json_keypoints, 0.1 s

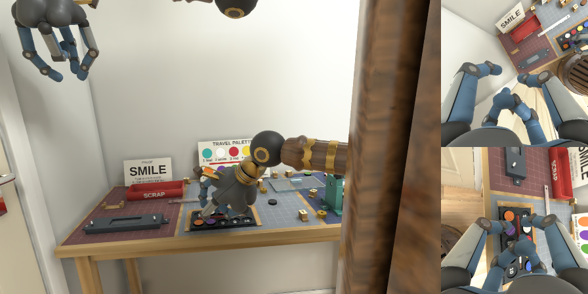R 483 123 43, 52 38 -77, 58 -81 0, 29, tips 0 -22 178, 33 0 179, 0 27 179, 26 0 113. L 542 434 448, 39 0 -92, 0 -100 0, 30, tips 0 22 179, 50 0 179, 0 -27 179, 26 0 114. Camera -128 247 402, 94 -25 -25, -27 -96 -6
{"right": {"points": [420.3, 77.8, 135.2, 468.7, 142.9, 43.4, 497.5, 103.0, 43.5], "thumb": [0.0, -21.7, 178.3], "index": [33.1, 0.0, 179.1], "middle": [-0.1, 27.1, 179.0], "ring": [25.9, 0.0, 113.5]}, "left": {"points": [495.2, 434.1, 558.7, 541.5, 408.9, 448.0, 541.7, 458.5, 448.0], "thumb": [0.0, 22.1, 178.7], "index": [49.5, 0.0, 179.4], "middle": [-0.1, -27.1, 178.7], "ring": [26.0, 0.0, 113.6]}}

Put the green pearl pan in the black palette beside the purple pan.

{"right": {"points": [431.2, 52.2, 153.6, 481.6, 115.7, 61.7, 509.2, 74.5, 61.8], "thumb": [0.0, -21.9, 178.4], "index": [32.1, 0.0, 179.1], "middle": [0.3, 27.6, 178.4], "ring": [25.9, 0.0, 113.7]}, "left": {"points": [495.3, 434.0, 558.6, 541.6, 409.1, 448.0, 541.8, 458.2, 447.9], "thumb": [0.0, 21.8, 179.3], "index": [49.4, 0.0, 179.4], "middle": [-0.1, -27.0, 178.7], "ring": [25.8, 0.0, 113.8]}}
